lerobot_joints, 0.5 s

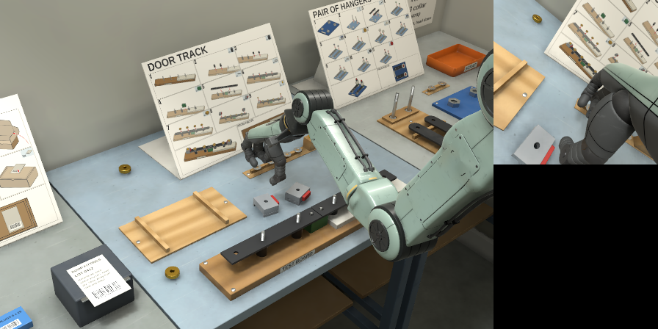R joints 4 20 88 9 -72 -13, 703 0 916, -2 1 -100, 99 16 -1, 34, tips 20 16 142, 22 87 131, 8 52 90, -13 48 80. Torso joints 736. Base. Camera -355 666 1812, 71 -41 -57, -48 -87 4
{"j1.pos": 4.5, "j2.pos": 19.8, "j3.pos": 87.8, "j4.pos": 8.7, "j5.pos": -72.4, "j6.pos": -13.5, "grip.pos": 30, "thumb_x.pos": 20.3, "thumb_y.pos": 16.1, "thumb_z.pos": 141.6, "index_x.pos": 22.1, "index_y.pos": 87.1, "index_z.pos": 130.6, "middle_x.pos": 7.6, "middle_y.pos": 52.1, "middle_z.pos": 89.7, "ring_x.pos": -13.3, "ring_y.pos": 48.5, "ring_z.pos": 79.6, "t1.pos": 735.7, "forward.pos": 0.0, "left.pos": 0.0, "turn_left.pos": 0.0}

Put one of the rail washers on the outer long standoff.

{"j1.pos": 7.4, "j2.pos": 32.4, "j3.pos": 61.8, "j4.pos": 11.7, "j5.pos": -59.1, "j6.pos": -19.5, "grip.pos": 19, "thumb_x.pos": 21.4, "thumb_y.pos": 23.6, "thumb_z.pos": 131.4, "index_x.pos": 22.8, "index_y.pos": 80.6, "index_z.pos": 129.9, "middle_x.pos": 7.6, "middle_y.pos": 52.0, "middle_z.pos": 89.6, "ring_x.pos": -13.3, "ring_y.pos": 48.4, "ring_z.pos": 79.4, "t1.pos": 735.7, "forward.pos": 0.2, "left.pos": 0.0, "turn_left.pos": 0.0}
